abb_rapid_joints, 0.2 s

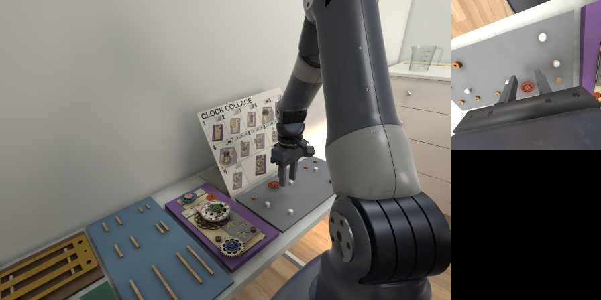R joints 35 40 98 0 43 -36, 400 -238 76, 0 0 -100, -1 100 0, 38. Torso joints 513. Base. Camera -15 310 537, 71 -54 -46, -63 -77 -7
MoveAbsJ [35.1,39.8,97.5,0.2,42.8,-35.7], vmax, fine, tool0;
g_MoveTo 38.3;
Set_torso [512.8];
Set_base [0.0,0.0,0.0];

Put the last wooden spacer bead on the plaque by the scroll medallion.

MoveAbsJ [42.3,41.9,93.4,-0.4,44.8,-42.4], vmax, fine, tool0;
